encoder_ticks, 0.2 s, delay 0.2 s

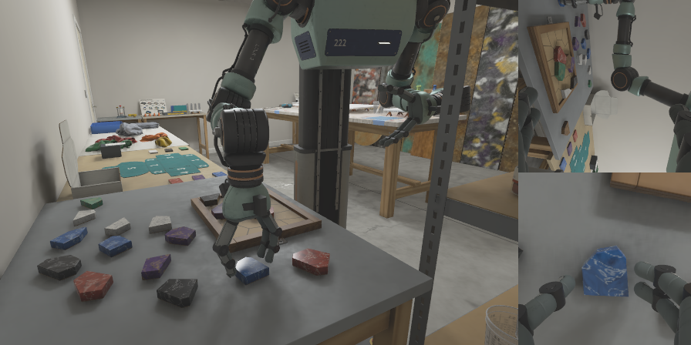R joints 6 28 87 28 -93 -116, 444 -413 32, 0 0 -100, -42 91 0, 59, tips 0 -39 146, 12 37 147, -12 38 147. L joints -41 11 134 89 -83 92, 202 29 252, 0 -99 -15, -4 -15 99, 126, tips 0 75 145, 12 -74 147, -12 -74 147. Torso joints 859. Base. Camera 908 -503 328, -94 23 -27, 25 97 -3
2111,2369,3033,2367,995,723,59,0,-39,146,12,37,147,-12,38,147,1581,2173,3577,3064,1108,3092,126,0,75,145,12,-74,147,-12,-74,147,859,0,0,2048

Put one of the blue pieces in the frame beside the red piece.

2113,2360,3012,2356,1013,713,45,0,-31,146,12,30,147,-12,31,147,1581,2173,3577,3064,1108,3092,126,0,75,145,12,-74,147,-12,-74,147,859,0,0,2048
